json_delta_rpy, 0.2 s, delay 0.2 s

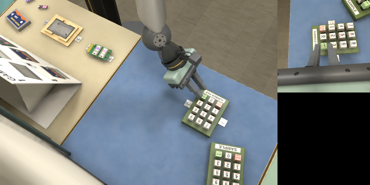R 570 -327 70, 64 0 -77, 0 -100 0, 16. Base. Camera 673 -671 822, -31 29 -90, 83 54 -11

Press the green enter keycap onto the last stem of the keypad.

{"arm": {"position": {"x": -0.1, "y": 0.1, "z": 0.3}}}
